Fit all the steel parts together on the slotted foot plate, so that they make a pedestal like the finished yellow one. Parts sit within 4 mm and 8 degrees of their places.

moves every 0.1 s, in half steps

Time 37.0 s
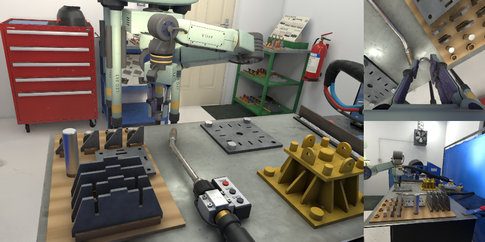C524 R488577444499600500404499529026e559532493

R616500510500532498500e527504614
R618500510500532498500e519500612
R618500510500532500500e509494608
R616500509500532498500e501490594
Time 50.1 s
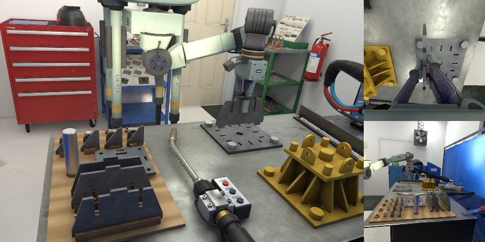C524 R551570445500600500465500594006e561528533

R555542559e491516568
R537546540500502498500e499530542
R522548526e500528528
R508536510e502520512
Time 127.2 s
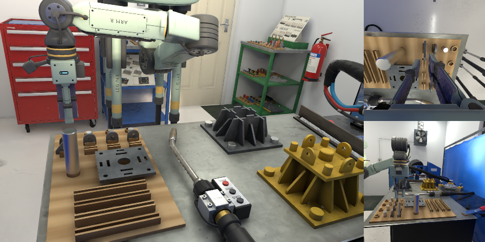C524 R428572411501600501463500593020e511520444

R478532492498504502500
R494526498
R500514500
hold
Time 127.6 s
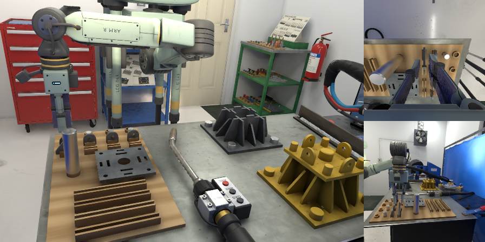C524 R425577410500600500464500593020e509522442

hold
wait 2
R500508500
R500520500
R502538500
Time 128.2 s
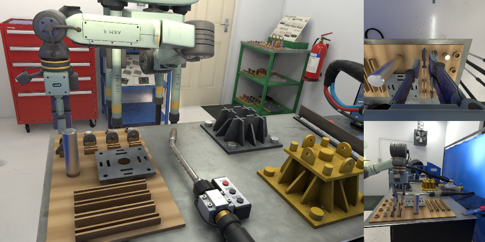C524 R425579410500600500464500593020e510523442

R500548500
R500550500
R500544502
R500534500
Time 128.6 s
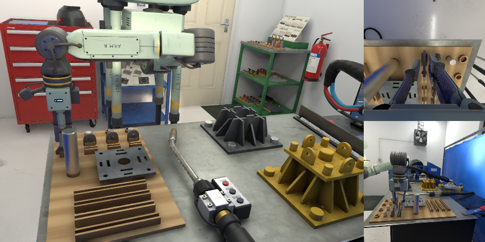C524 R425589410500600500464500593020e510527441

R500524500500500500480
R500512500
R500508500
hold
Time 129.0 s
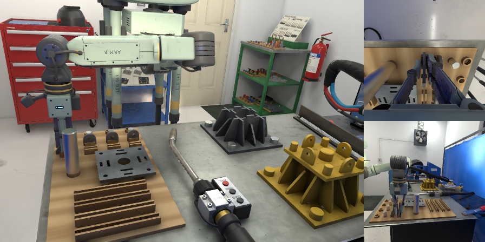C524 R425592410500600500464500593013e510529440

hold
hold
R500488500
R500474500
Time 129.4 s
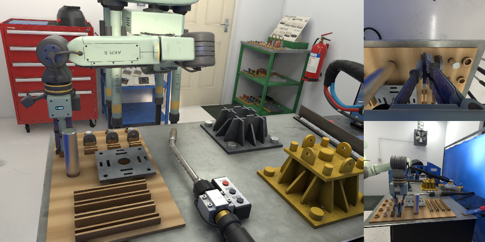C524 R425592410500600500464500593005e510529440

R502452502
R512438506500502500500
R540434521500512500500e536480524
R571442539500522500500
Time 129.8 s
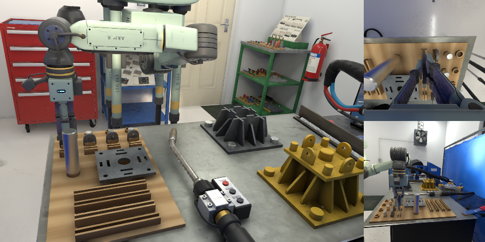C524 R429581412500600500467500595005e514524443

R589458551500530500500
R597472555502534498500
R599478559502538498500
R601482559502538498500
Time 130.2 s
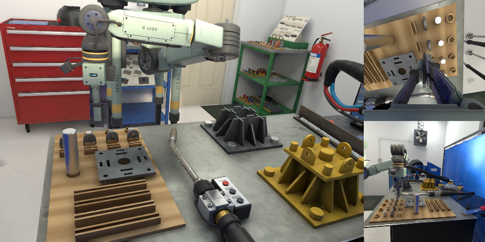C524 R445574421500600499487501599005e532524455

R599484557502538498500
R601486557502538498500
R603484559502538498500e577508599
R603484559502538498500e569500609
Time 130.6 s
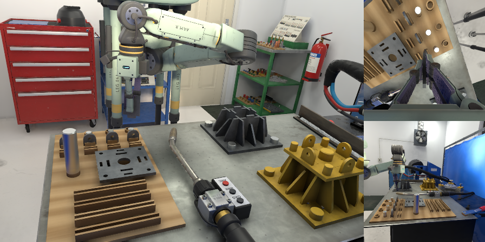C524 R468570435500600499517501599005e549528473

R599484557502538498500e559496615
R599486557502538498500e552494625
R603484559502538498500e542482643
R601484559502538500500e532490646
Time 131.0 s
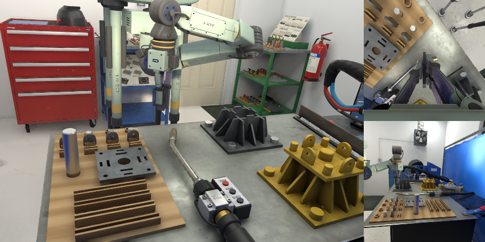C524 R486567445500600499540501592005e560527499

R601484559502538500500e520494646
R603484559502540498500e506492646
R601484559502538498500e490484646
R601484557500538498500e480490638
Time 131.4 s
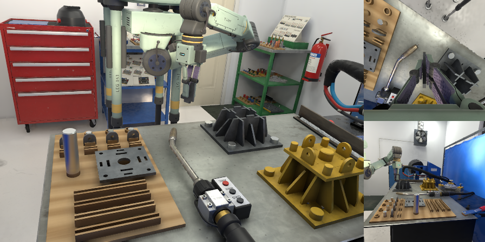C524 R507564457500600500563500578005e561526529

R603484557500538498500e474498628
R601484557502538498500e467496614
R601486559502538498500e455486609
R601488559502538500500e455490597
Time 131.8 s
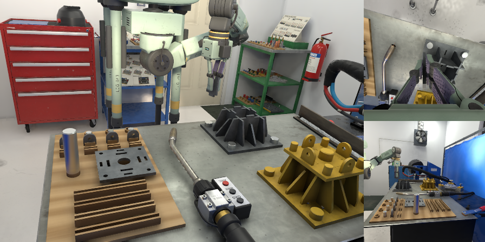C524 R530561471500600500583500555005e555525554

R599500557500534498500e459502581
R597516555500530498500e471524566
R567552539500520498500e487542544
R534586520
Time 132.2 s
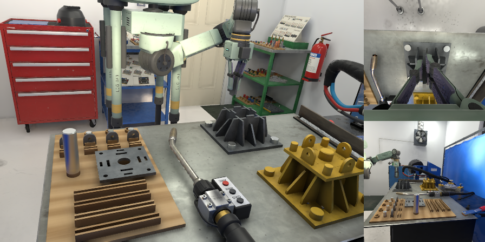C524 R548564481499600499593501537005e549530568

R512602504
R504596500
R500580500
R498562500
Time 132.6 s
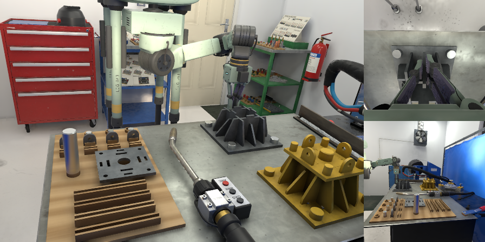C524 R550584482500600500593500536005e550541571

R498542498
R500528500
R500514500
hold
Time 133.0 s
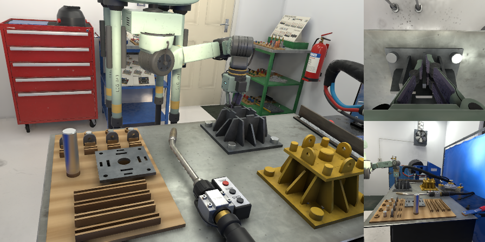C524 R550591482500600500593500536005e550545571

hold
hold
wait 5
R502504496502502500500
R502506490
